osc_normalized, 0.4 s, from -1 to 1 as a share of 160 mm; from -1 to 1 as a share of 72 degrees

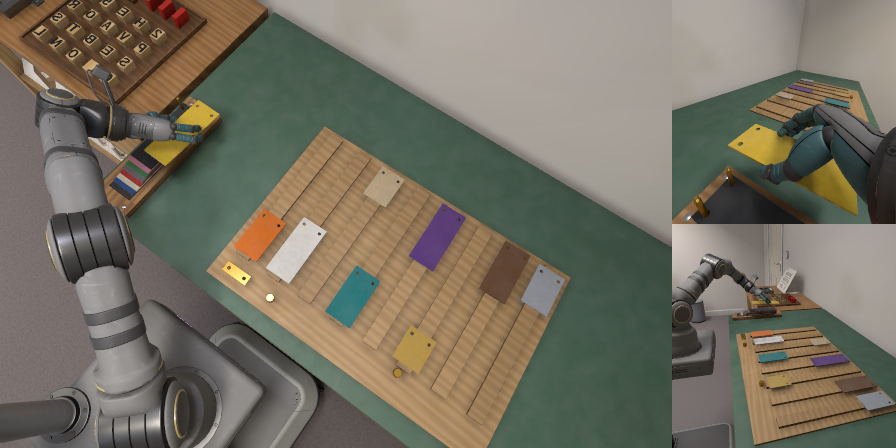R 475 334 960, 66 0 -75, 12 -99 11, 49, tips 12 7 104, 18 64 106, 3 73 106. Base. Camera 247 -168 1702, 30 17 -94, 58 -81 4

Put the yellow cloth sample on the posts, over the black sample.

[-0.006, 0.323, -0.030, -0.001, -0.024, 0.006, 0.16, 0.000, 0.000, 0.000, 0.000, 0.000, 0.000, 0.000, 0.000, 0.000, 0.000, 0.000, 0.000]
